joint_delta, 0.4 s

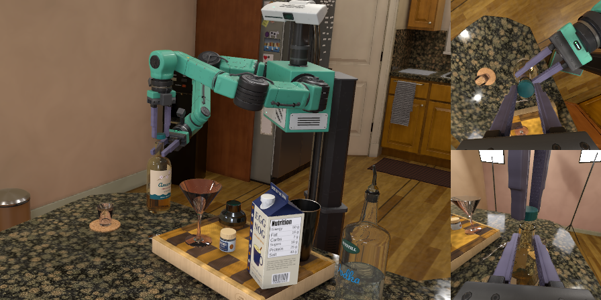R joints 99 22 -123 104 146 31 135, 550 117 200, 58 80 -18, 81 -59 0, 28. L joints 95 27 -80 79 92 -102 162, 547 118 263, 1 0 -100, -94 -34 -1, 32. Torso joints 898. Camera 759 1746 707, -24 -93 -29, -97 24 5

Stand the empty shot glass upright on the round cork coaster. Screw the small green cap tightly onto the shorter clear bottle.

R500502500502499501500472 L476566497627449564552469
